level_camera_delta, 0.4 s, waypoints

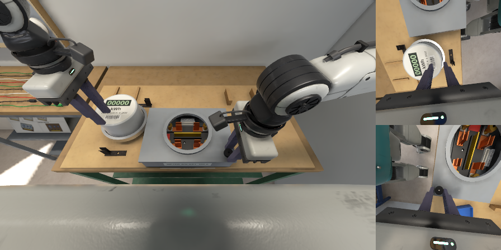R 132 373 136, -1 100 1, -1 -1 100, 30. L -264 310 233, 0 100 0, -1 0 -100, 34. Base. Head 0 57. Camera 474, 0 84 54, 100 0 0

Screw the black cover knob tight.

R482500506499500499499 L500500499500500500500 B500500500 E500499
